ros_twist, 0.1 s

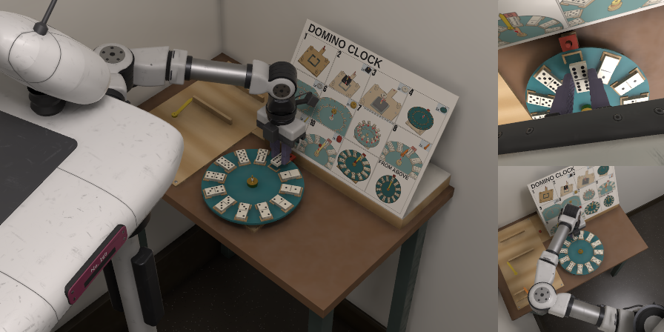R 732 -118 66, -1 0 -100, -27 -96 1, 21. Base. Camera -527 -735 1422, 62 35 -70, 47 -88 -2

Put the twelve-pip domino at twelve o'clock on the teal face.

twist: {linear: {x: 0.014, y: 0.008, z: -0.008}, angular: {x: 0.00, y: 0.00, z: 0.00}}
gripper: {position: 0.000}
cmd_vel: {linear: {x: 0.000, y: 0.000}, angular: {z: 0.00}}
